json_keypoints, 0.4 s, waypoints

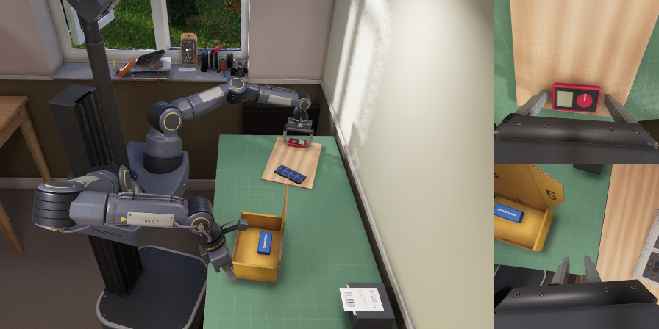R 494 -336 196, 34 4 -94, 50 -86 14, 28. L 543 586 22, 0 -2 -100, -100 -5 0, 110. Base. Camera 688 -942 1078, -19 76 -62, 96 27 2
{"right": {"points": [453.2, -340.5, 308.8, 482.2, -315.3, 192.7, 505.8, -356.0, 199.5]}, "left": {"points": [543.3, 588.5, 141.9, 478.1, 582.3, 22.1, 607.9, 589.4, 21.7]}, "base": [0.0, 0.0, 0.000]}

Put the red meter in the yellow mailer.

{"right": {"points": [453.2, -340.8, 308.8, 482.2, -315.4, 192.7, 505.8, -356.2, 199.5]}, "left": {"points": [543.5, 588.2, 142.0, 497.8, 583.2, 22.2, 588.6, 587.8, 21.8]}, "base": [0.0, -0.1, 0.000]}
